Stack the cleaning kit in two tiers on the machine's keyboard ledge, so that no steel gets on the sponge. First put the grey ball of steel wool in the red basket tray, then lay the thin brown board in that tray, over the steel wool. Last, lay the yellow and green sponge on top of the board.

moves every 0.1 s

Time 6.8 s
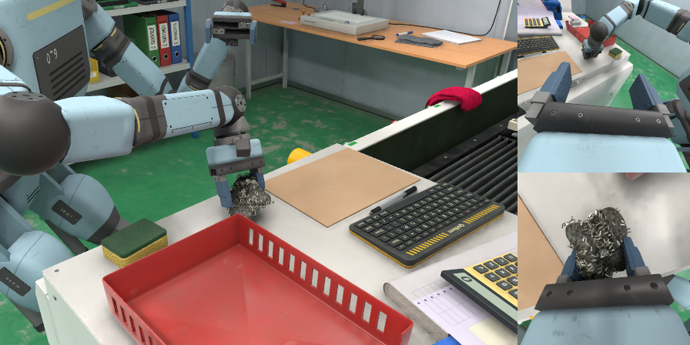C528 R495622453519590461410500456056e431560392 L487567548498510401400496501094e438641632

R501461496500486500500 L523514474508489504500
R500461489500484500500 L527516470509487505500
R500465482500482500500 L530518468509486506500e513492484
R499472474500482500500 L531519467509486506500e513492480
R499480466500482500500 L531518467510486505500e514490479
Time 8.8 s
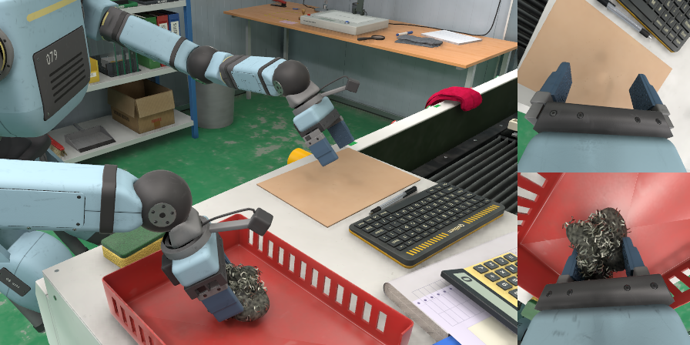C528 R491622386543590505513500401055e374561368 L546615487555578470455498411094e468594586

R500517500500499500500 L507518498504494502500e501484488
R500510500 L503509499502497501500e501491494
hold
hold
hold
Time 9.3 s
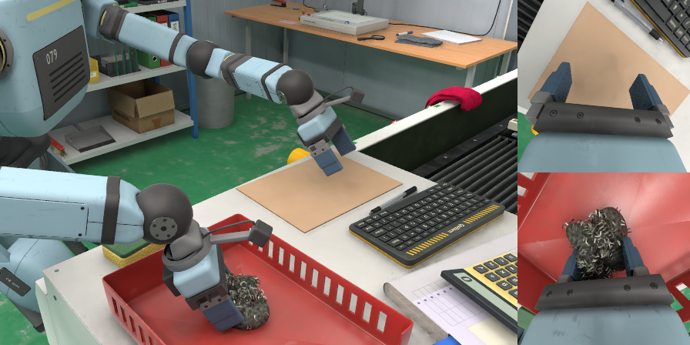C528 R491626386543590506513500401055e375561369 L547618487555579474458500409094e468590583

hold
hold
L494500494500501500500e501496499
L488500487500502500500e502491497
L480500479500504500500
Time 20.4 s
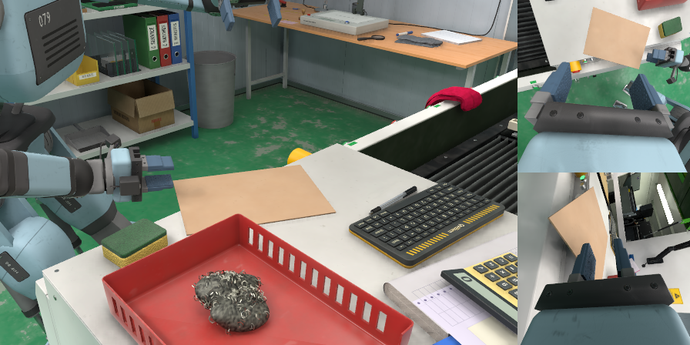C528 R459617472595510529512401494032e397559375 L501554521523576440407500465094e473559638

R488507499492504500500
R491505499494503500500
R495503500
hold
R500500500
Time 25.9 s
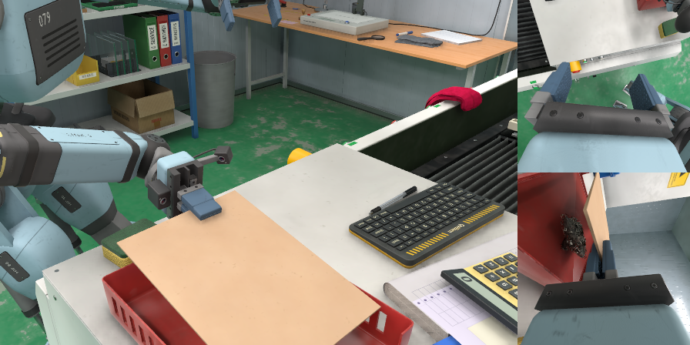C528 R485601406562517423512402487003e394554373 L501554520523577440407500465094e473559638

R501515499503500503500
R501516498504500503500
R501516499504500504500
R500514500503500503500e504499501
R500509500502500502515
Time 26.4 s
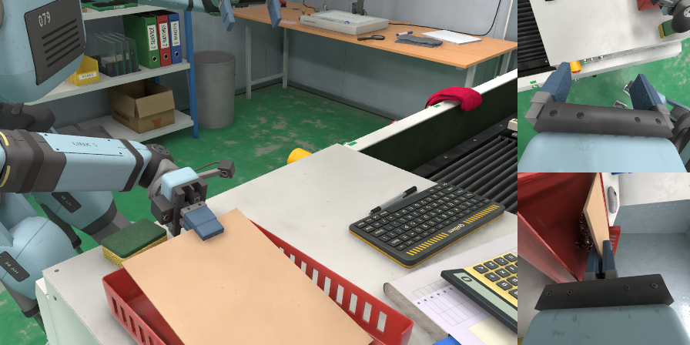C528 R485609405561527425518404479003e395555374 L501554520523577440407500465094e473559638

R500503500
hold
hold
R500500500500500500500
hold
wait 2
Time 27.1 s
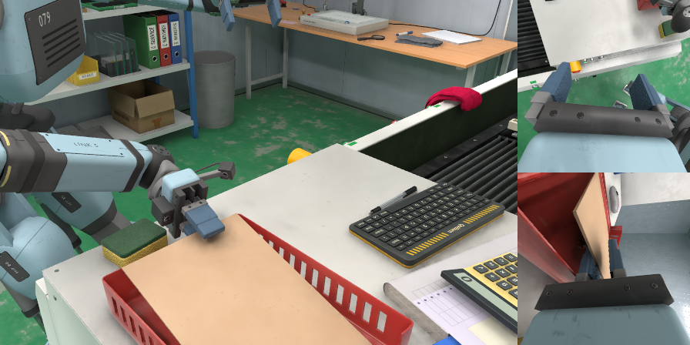C528 R485610405560528425519404479018e395555374 L501554520523576440407500465094e473559638

R500501500502500502500
R500502500505500505500
R500503500508500507500
R499505501510500510500
R499506501512500511500
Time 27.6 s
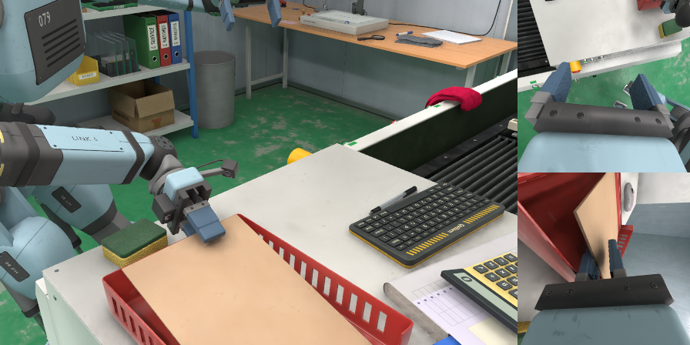C528 R485612406555545430531411467018e393553373 L501554520523576440407500465094e473559638

R498504502513500511500
R494497508509500508500
R489489514506500505500
R485485516505500502500
R482485516506500501500
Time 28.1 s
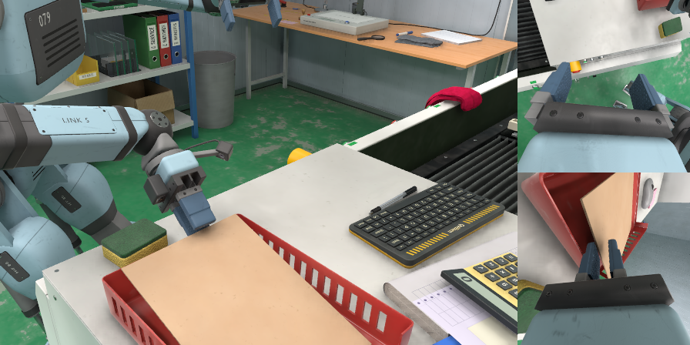C528 R479608412550561438540421454018e390551372 L501554520523576440407500465094e473559638

R481487513511500500500
R480491509515499500540
R479495508517499500540
R479497509519499500540
R479501509519499500540
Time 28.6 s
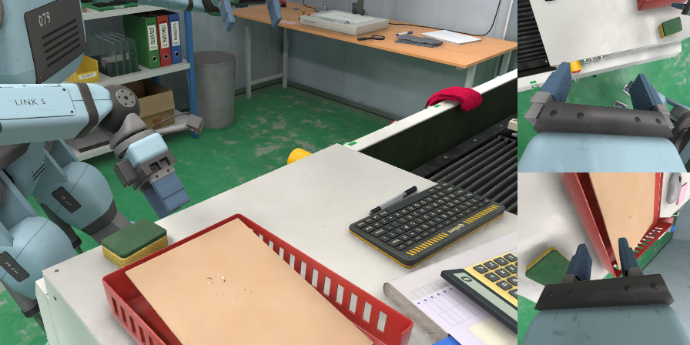C528 R468604417551576460540438433055e376546369 L501554520523576440406500465094e473559638

R478503508519499500540
R478505508519499500534
R478506509519499500500
R478508509519499500500
R478509509518499500500
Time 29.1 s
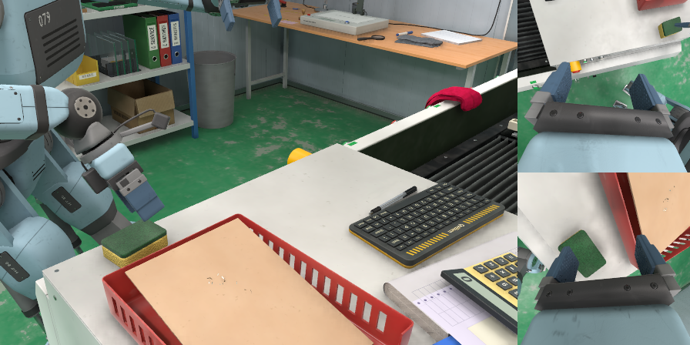C528 R456607422552585490541465416092e358540368 L501554520523576440406500465094e473559638

R479508509517499500500
R482507507516499500500
R486505505513499500500e479496503
R490503504509500500500
R495502502
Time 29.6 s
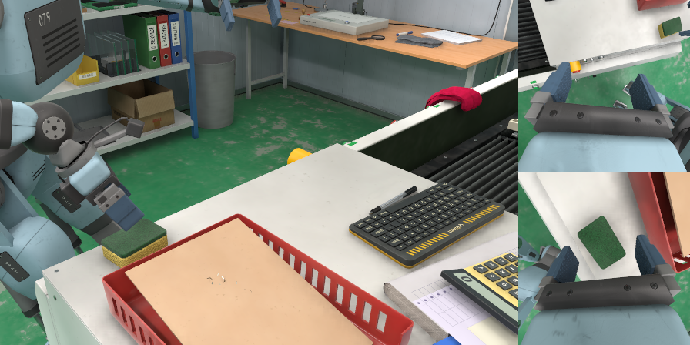C528 R448610426553584511542486410092e345537370 L501554520523576440407500465094e473559638

R498502501501500500500
hold
R501500500
R500501500
R500508500
R501517500
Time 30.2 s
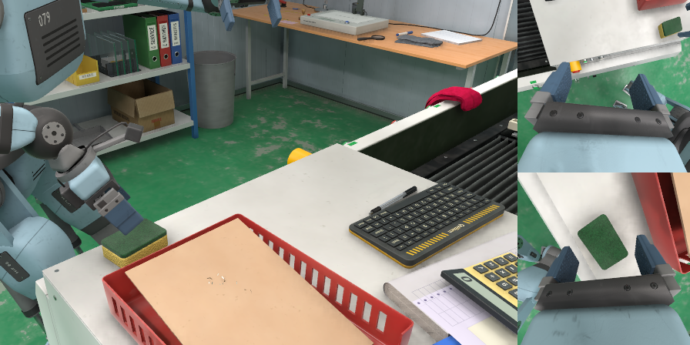C528 R448613426553584511542486410092e345537370 L501554521523576440407500465094e473559638

R506525501
R510529502500499500500
R510525502
R509517502
R505508502
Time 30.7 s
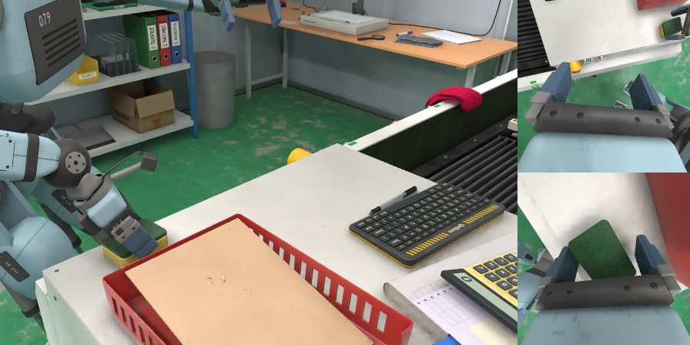C528 R453625427552584512543486411092e356541368 L501554520523577440407500465094e473559638

R501502501
hold
R500500500500500500461
hold
hold
hold
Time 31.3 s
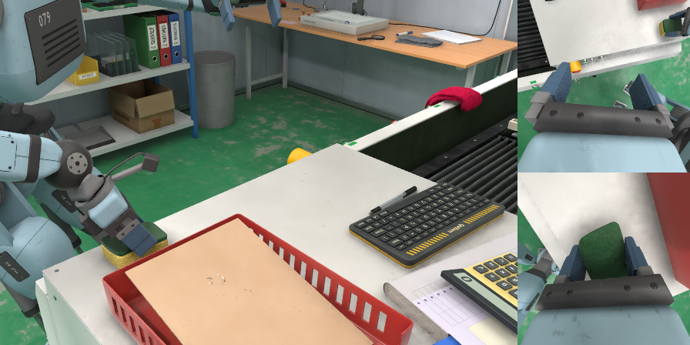C528 R453625427553584512543486411055e357541368 L501554520523576440407500465094e473559638

hold
hold
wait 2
R500492499500502501500
R500481499500505501500
R502469498501507501500
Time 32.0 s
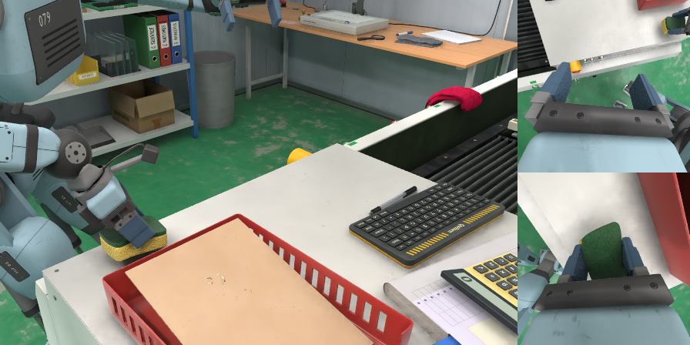C528 R453620427552585509538487409054e355540368 L501554520523577440407500465094e473559638

R505460494501510503500
R513458486502513504500
R522463478502515504500
R531475470502515503500
R537487465501514503500
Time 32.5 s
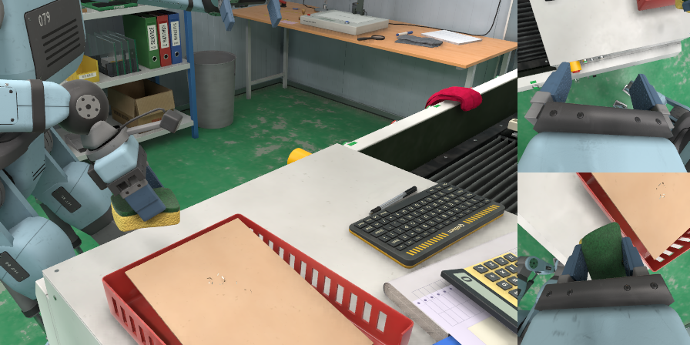C528 R464601415548588500515492401054e355539368 L501554521523576440407500465094e473559638

R539495463501512503500
R539499463501512503500
R538500462501512503500
R538500462501511503500
R539500462501511502500
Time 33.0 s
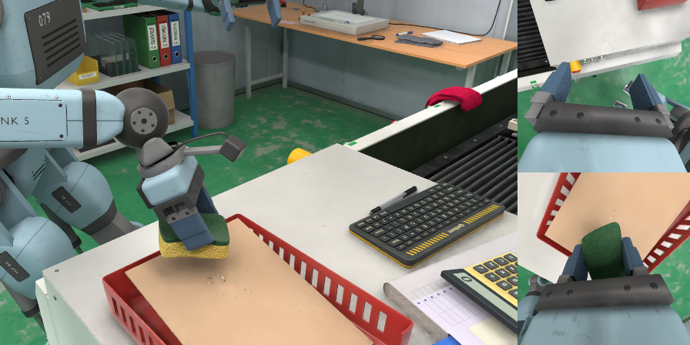C528 R485600394541591492493495400054e370543368 L501554520523576440407500464094e473559638

R539501463501512502500e534503503
R539503463501512503500
R537506464500512503500
R532517468500512503500
R526526474501512502500
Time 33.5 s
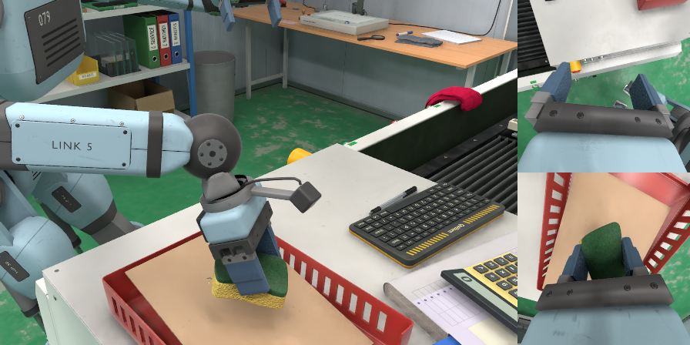C528 R504605375533593486471496404054e389546371 L501554521523576440407500464094e473559638

R515529484501509502500
R505528494500505501500
R499524500499502500500e506504502
R498519501e504502501
R499510501e500499500
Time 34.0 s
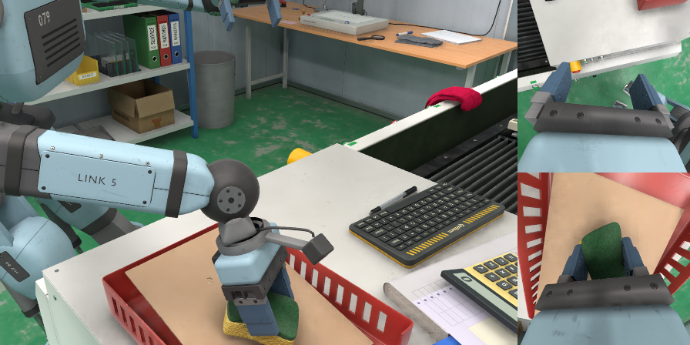C528 R506618373531594484464496407054e396549373 L501554521523576440407500465094e473559638

hold
hold
hold
R500501500500500500530
R500501500
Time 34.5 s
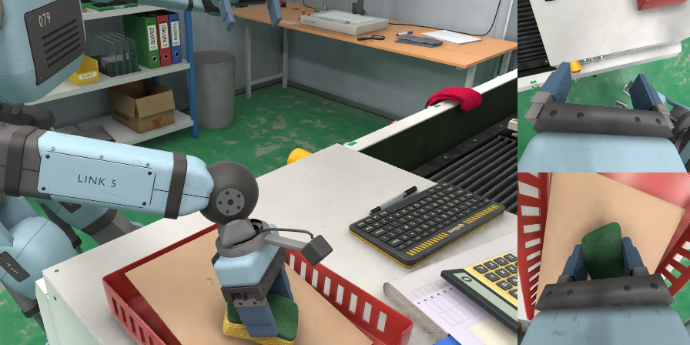C528 R506618373531594484464496407064e396549373 L501554520523576440407500465094e473559638

hold
hold
R499499500
R498493501
R496486502
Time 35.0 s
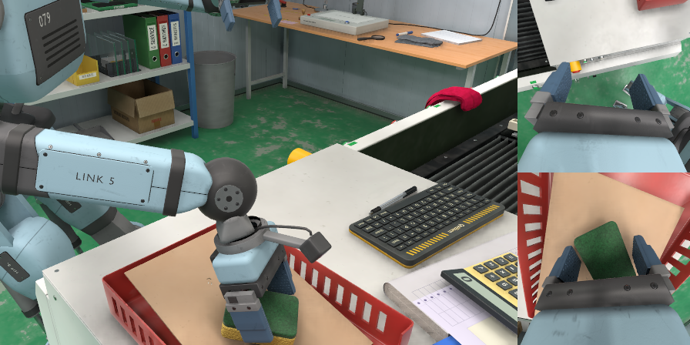C528 R506616373531594484464496407084e395549373 L501554520523577440406500465094e473559638

R492477504
R488469507500501499500
R485462509499502497500
R483460512499502495500
R481461514499503493500
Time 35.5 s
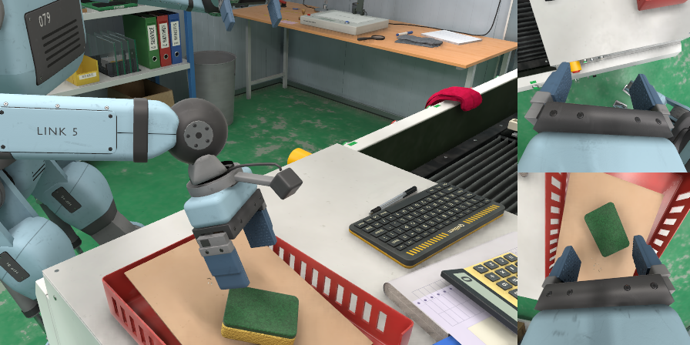C528 R498597378536592482461497408084e385544370 L501554520523576440406500465094e473559638

R480463515498504492500
R482465514498504492500
R484469513499504492500
R488478510499503494500
R492486506499502497500
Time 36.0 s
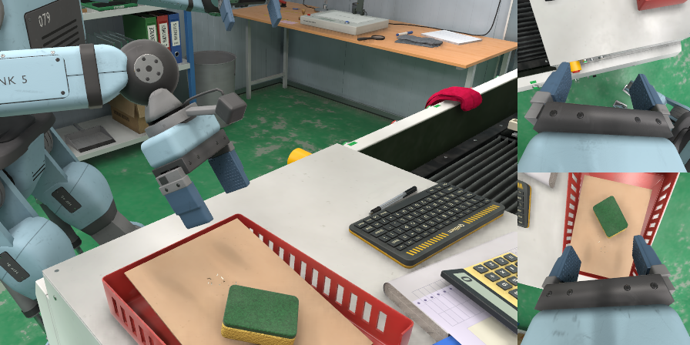C528 R489581385547585476455500411084e372542368 L501554521523576440406500465094e473559638

R497493503
R500498500500500499500
R500500500
hold
hold
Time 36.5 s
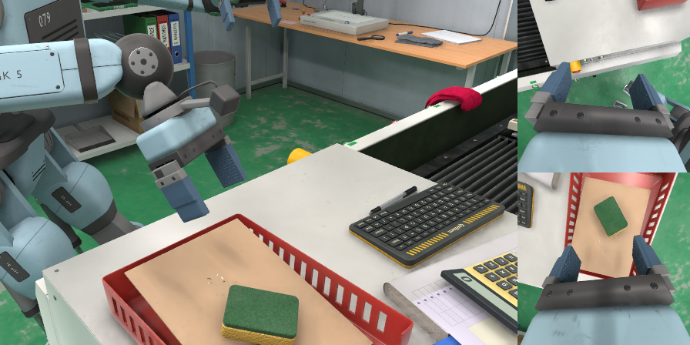C528 R489580386548585476455500411084e371541368 L501554520523576440407500465094e473559638

hold
hold
hold
hold
hold
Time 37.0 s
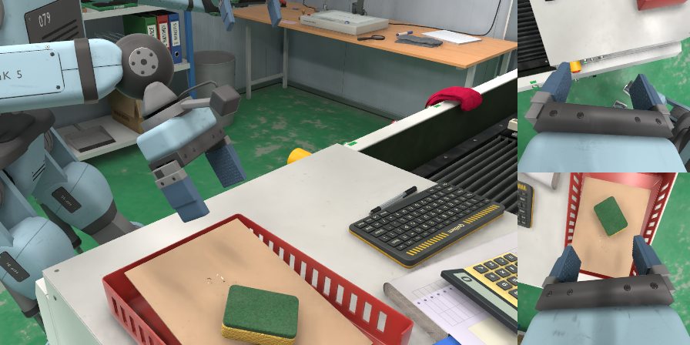C528 R489580386547585476455500411084e371541368 L501554520523576440407500465094e473559638

hold
hold
hold
hold
hold
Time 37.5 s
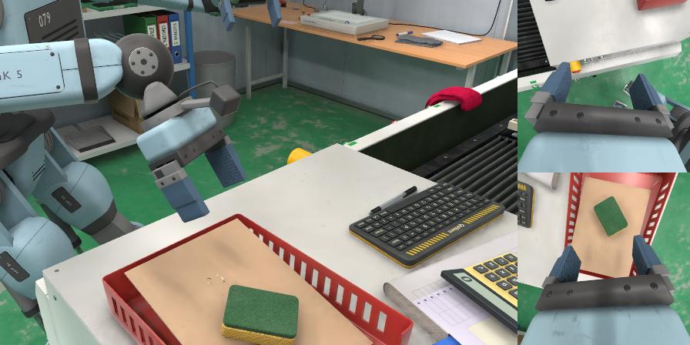C528 R489580386547585476455500411084e371541368 L501554520523576440407500465094e473559638

done
